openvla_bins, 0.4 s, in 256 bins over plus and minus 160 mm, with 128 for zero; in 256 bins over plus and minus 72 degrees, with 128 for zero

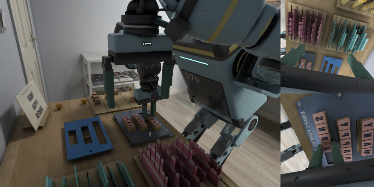R 36 91 736, 3 91 42, -91 20 -36, 23. L -1 6 362, -2 93 37, -91 14 -39, 110. Base. Camera 398, 3 -92 -38

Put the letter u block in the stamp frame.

129 134 129 125 126 134 88 128 128 128 128 128 128 255 128 128 128
